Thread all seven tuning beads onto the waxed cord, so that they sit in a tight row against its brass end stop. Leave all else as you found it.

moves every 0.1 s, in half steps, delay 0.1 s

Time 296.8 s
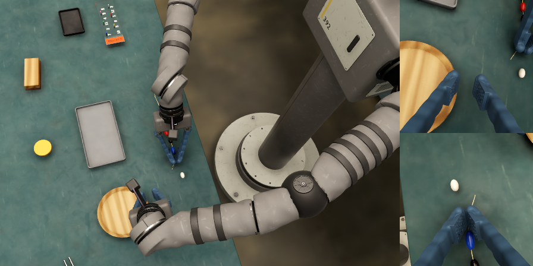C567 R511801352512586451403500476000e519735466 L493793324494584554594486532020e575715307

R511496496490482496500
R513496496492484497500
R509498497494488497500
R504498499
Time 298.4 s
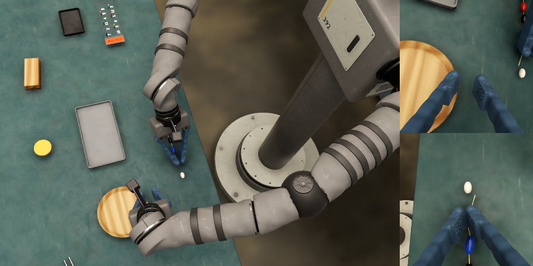C567 R513801352523587457413499451000e519732460 L493793324494584554594486532020e575715307

R502500500508482503500
R502500500506488503500
R502500500504492503500
hold
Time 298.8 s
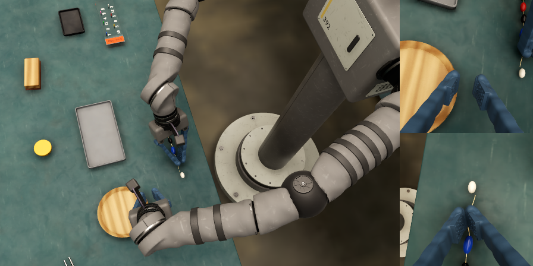C567 R514801352525589462417499444000e519730456 L493793324494584554594486532020e575715307

hold
hold
hold
hold
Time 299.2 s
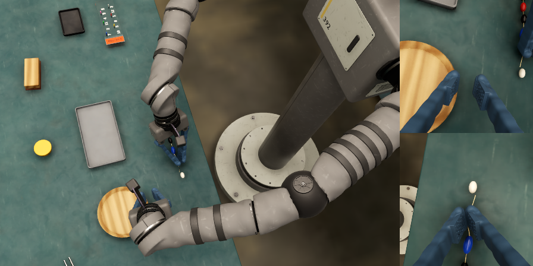C567 R514801352525589463418499443000e519730456 L493793324494584554594486532020e575715307

hold
R504498501
R506498503
R506498503
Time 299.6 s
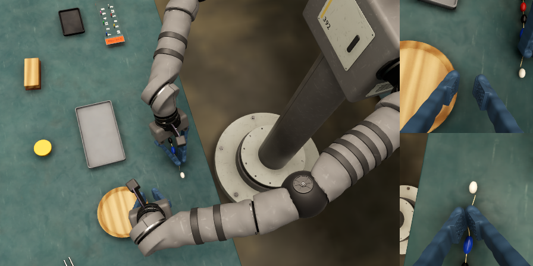C567 R514800352525589463418499443000e519730456 L493793324494584554594486532020e575715307

R504500503
hold
hold
hold
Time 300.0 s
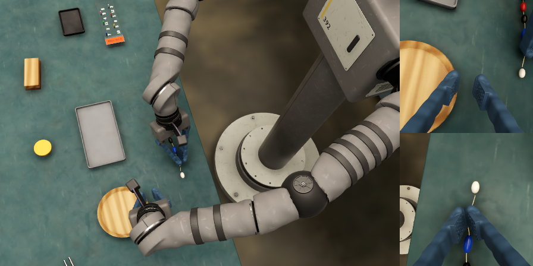C567 R514800352525589463418499443000e519730456 L493793324494584554594486532020e575715307

hold
hold
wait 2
R502498498
hold
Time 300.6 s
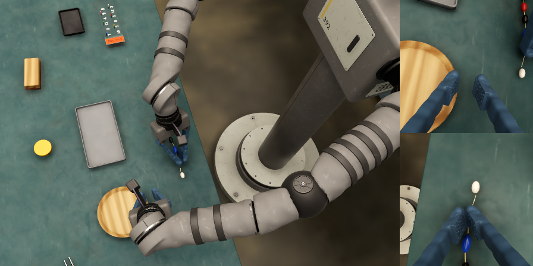C567 R515800352525589463418499443000e519730456 L493793324494584554594486532020e575715307

R502496498
R502498500
hold
hold
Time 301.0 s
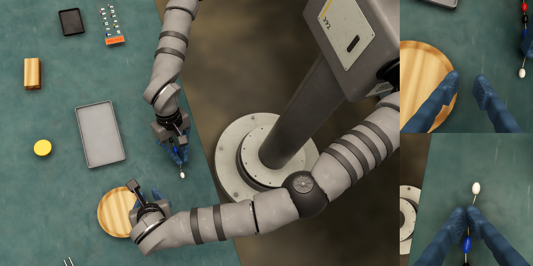C567 R515800352525589463418499443000e519729456 L493793324494584554594486532020e575715307

hold
hold
hold
R500502500
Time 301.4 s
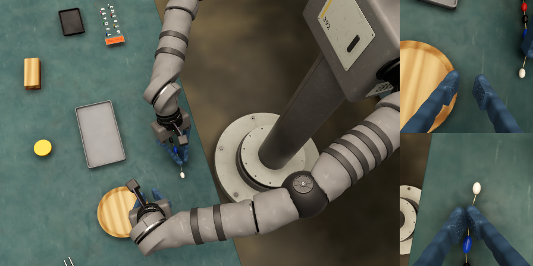C567 R515800352525589463418499443000e519729456 L493793324494584554594486532020e575715307

hold
hold
hold
hold
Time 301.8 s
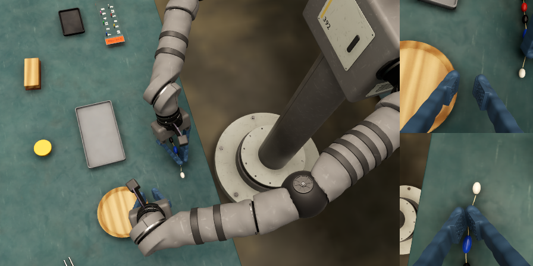C567 R515800352525589463418499443000e519730456 L493793324494584554594486532020e575715307

hold
R500502498
R501502496
R501502492
R502500490
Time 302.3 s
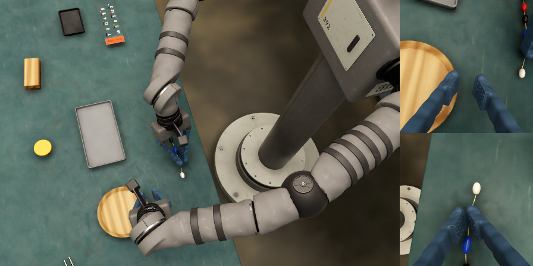C567 R515800352525589463418499443000e519730456 L493793324494584554594486532020e575715307

R504500490
hold
hold
hold
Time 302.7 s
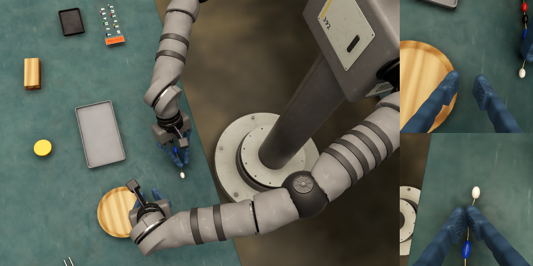C567 R516801350525589463418499443000e519730455 L493793324494584554594486532020e575715307

hold
R501500496498504498500
R499500492494510497500
R500500488491516494500
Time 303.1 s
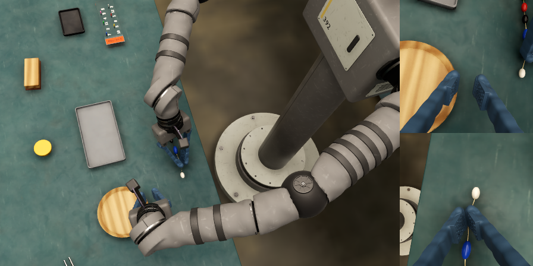C567 R516801350525589462417500444000e519730455 L493793324494584554594486532020e575715307

R500500486489520494500
R501500484487522494500
R501500482487522494500
R501500482485522493500
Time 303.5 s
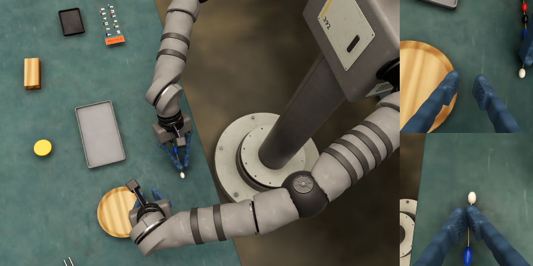C567 R516801348524586455412499452000e520733458 L493793324494584554594486532020e575715307

R499500484487522492500
R499500484489520494500
R499502484491514494500
R498500486
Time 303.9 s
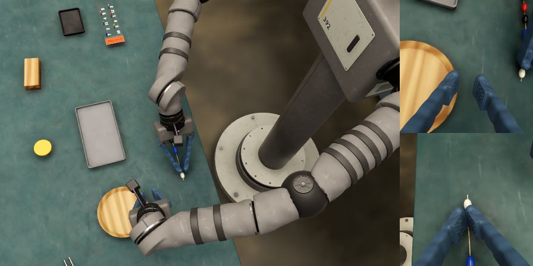C567 R516801345520581446406500465000e521738461 L493793324494584554594486532020e575715307

R498502489496504499500
hold
hold
hold
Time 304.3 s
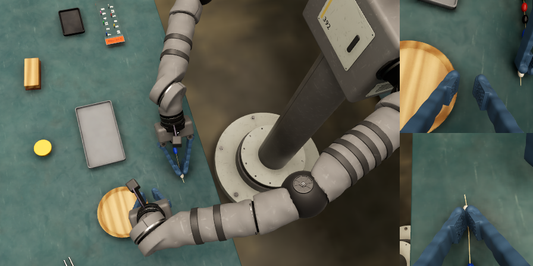C567 R515801343520580443406500467000e521739461 L493793324494584554594486532020e575715307

hold
hold
hold
R500500500502500500524
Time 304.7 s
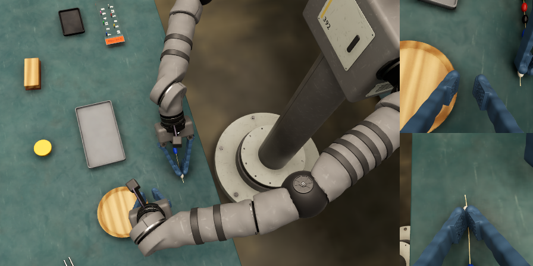C567 R515801343519580443406500467000e521739461 L493793324494584554594486532020e575715307

hold
hold
hold
hold
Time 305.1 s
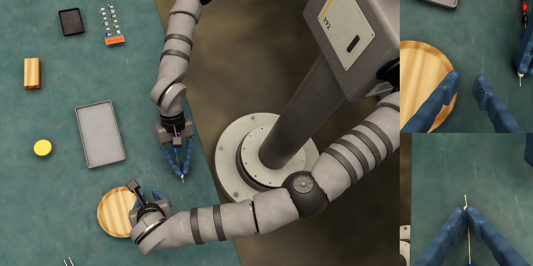C567 R515801343519580444406500467004e521739461 L493793324494584554594486532020e575715307

hold
hold
hold
hold
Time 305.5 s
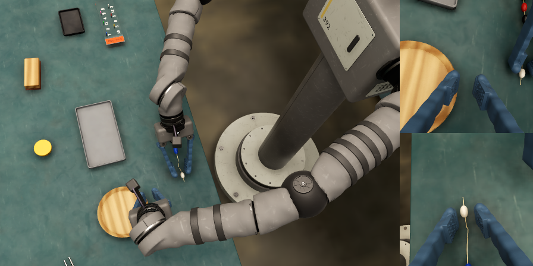C567 R515800343519581444406500467023e521739460 L493793324494584554594486532020e575715307

hold
hold
R502500500
R505500495
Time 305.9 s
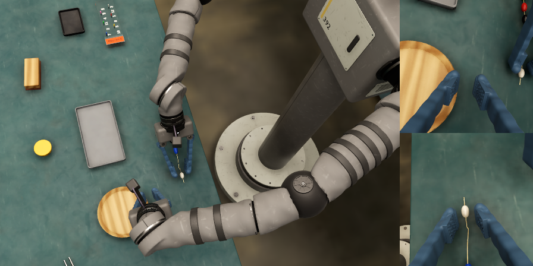C567 R515800343519580444406500467023e521739460 L493793324494584554594486532020e575715307

R506498487506500501500
R508500477510502504500
R509502469512502504500
R508502475510502504500
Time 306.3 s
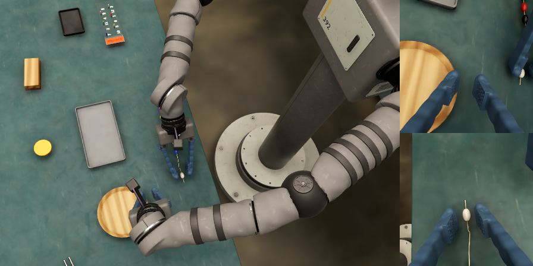C567 R516800341518582447405500468024e522737456 L493793324494584554594486532020e575715307

R505502485
R503500492
hold
hold
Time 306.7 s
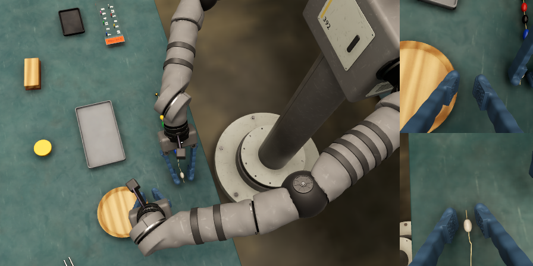C567 R517800338517584449405500468024e522735452 L493793324494584554594486532020e575715307

hold
R500500500485500495497
R500498500471502491500
R497500504463502488500
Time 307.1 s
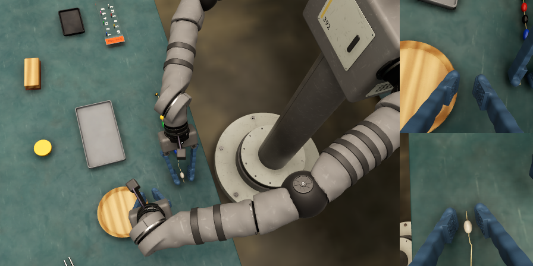C567 R517800338518582446405500468024e522738456 L493793324494584554594486532020e575715307

R497498504463504488500
R498500502475502492500
R498500502
hold
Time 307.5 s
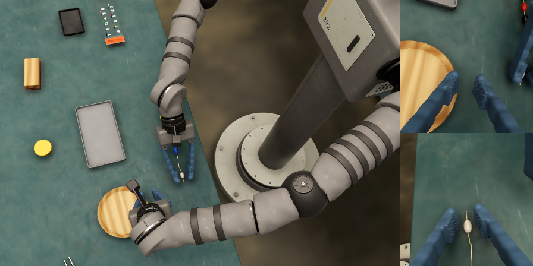C567 R517800338522570432405500470021e524747463 L493793324494584554594486532020e575715307

R498502500498500500487
R498502500500500500500
R500500500
R500500500500500500497
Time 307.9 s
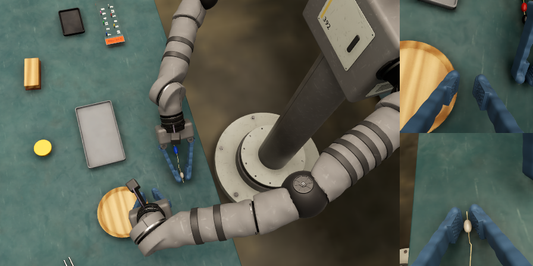C567 R517800338522569431405500470010e525747463 L493793324494584554594486532020e575715307

hold
hold
L502500500500500500497
L510500502500500502500
L522500504499500504500
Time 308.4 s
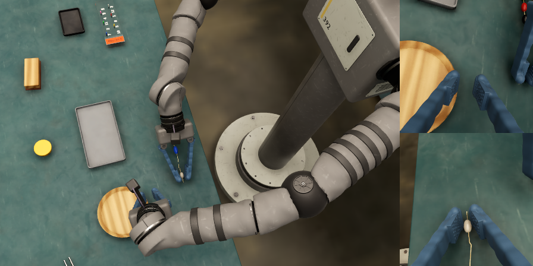C567 R517800338522569431405500470009e525747463 L493793324494584554594486532020e576715306

L537500508501500506500
L549500512503500509500e565480434
L558500516505502509500
L560502518505502509500
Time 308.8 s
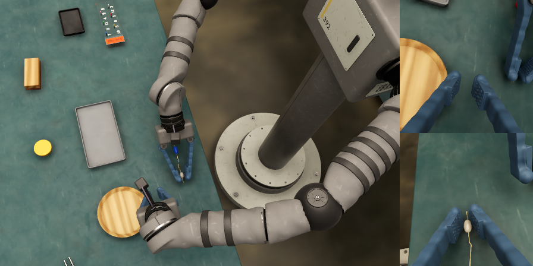C567 R517800338522569431405500470009e525747463 L499793325491583554594490532017e586712295

R499500504498500500500 L560502520505502509500
R496500510494500499500 L557504521505500509500
R495498517490500496500 L557508523505500509500
R492498523487500496500 L555514525505500509500
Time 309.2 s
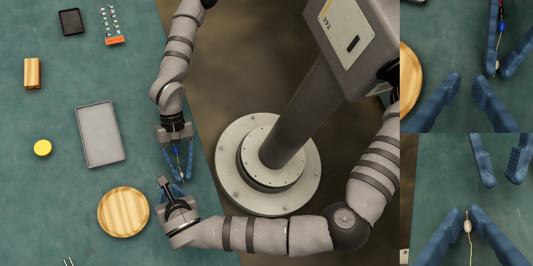C567 R516800339522567430405500470009e525748466 L509794328486582556595494532017e597711287

R494496525485500495500 L548518526505502509500
R492494525485500495500 L541520525505502509500
R495492519488500496500 L529518521503502507500
R496492513490500496500 L518516515503500507500
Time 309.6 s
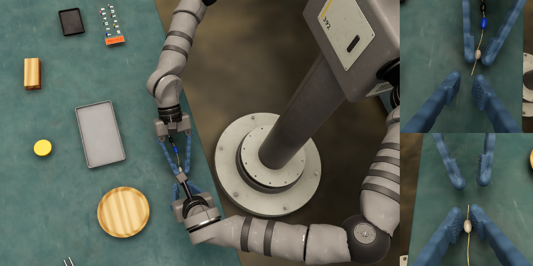C567 R515799343524561424405500470009e526752472 L517797333483580558595498531017e605713283

R499494506 L509508509
hold
hold
hold
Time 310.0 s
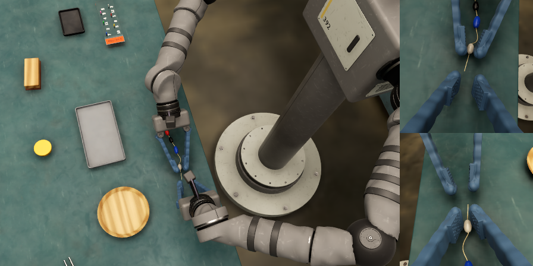C567 R515798344525558422405500470009e527753473 L518798334481579559595500531017e607714282

R500498502492498497500
R500496502483494495500
R500494502477492492500 L499498504504502501500
R500494502475492492500 L496494510508504501500
